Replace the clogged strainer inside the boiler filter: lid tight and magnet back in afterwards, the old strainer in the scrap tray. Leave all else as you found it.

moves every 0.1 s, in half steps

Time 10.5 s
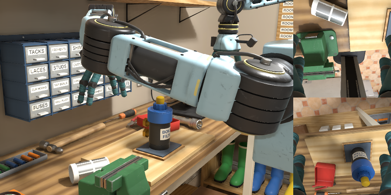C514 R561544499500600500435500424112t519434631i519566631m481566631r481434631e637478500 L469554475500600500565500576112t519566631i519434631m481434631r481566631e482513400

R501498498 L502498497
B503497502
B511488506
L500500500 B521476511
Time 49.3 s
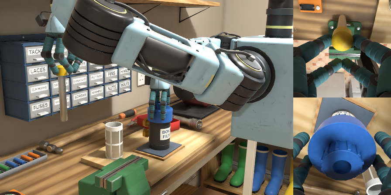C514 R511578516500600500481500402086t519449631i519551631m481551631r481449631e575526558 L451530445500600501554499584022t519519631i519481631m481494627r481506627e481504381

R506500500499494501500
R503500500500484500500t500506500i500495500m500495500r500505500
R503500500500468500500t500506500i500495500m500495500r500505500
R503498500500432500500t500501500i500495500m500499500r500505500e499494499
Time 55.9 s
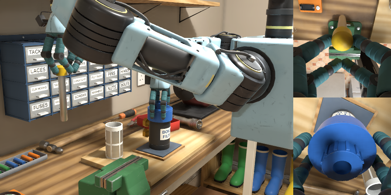C514 R512577516500600500481500402081t518452631i519549631m481549631r481451631e576526558 L451530445500600501554499584022t519519631i519481631m481494627r481506627e481503381

R503500500500468500500t500506500i500495500m500495500r500505500
R503498500500430500500t500501501i500495500m500495500r500505500
R503498500500392500500i500499500m500499500r500505500
R504498498500366500500t500507500i500490500m500490500r500509500
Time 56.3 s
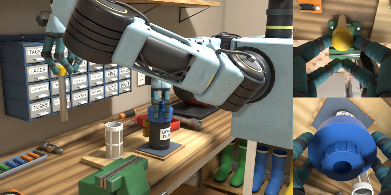C514 R512577516500600500514500401075t518455631i519546631m481546631r481455631e575526558 L451530445500600501554499584022t519519631i519481631m481494627r481506627e481503381

R504498498499354501500t500520498i500474498m500474498r500525498e500500500
R504498498499350501500t500530495i500458491m500458491r500541491
R504498498500348500500t500531494i500455489m500456489r500544489
R504498498500346500500m500456489
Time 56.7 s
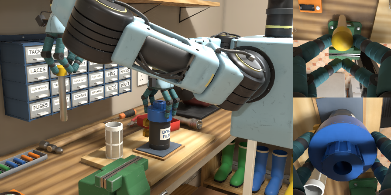C514 R511577516500600500582500443071t519458631i519544631m481544631r481457631e576526558 L451530446500600500554499584022t519519631i519481631m481494627r481506627e481503380

R504498498500346500500
R506498500500346500500
R506498500501348501500
R504498501501348501500
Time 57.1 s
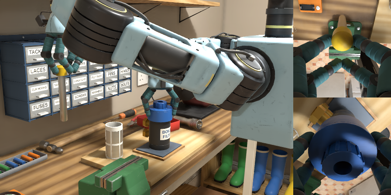C514 R511577516500600500597500526070t519458631i519544631m481544631r481457631e575527558 L451530445500600501554499584022t519519631i519481631m481494627r481506627e481503380

R504498501500348500500
R504498501500348500500
R504498501500348500500
R504498501500346500500e499498499
